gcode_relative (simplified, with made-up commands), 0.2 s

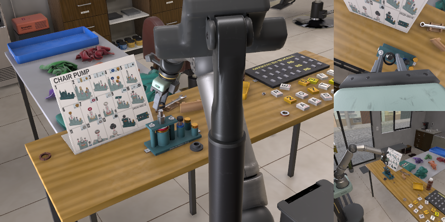R 653 -123 184, 31 15 -94, 45 -89 0, 35. Base. Camera -425 437 861, 76 -41 -51, -51 -86 -6

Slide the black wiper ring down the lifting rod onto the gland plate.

G91 G1 X-0.3 Y-1.9 Z-0.9 A0.1 B0.2 C-0.2 S35.4
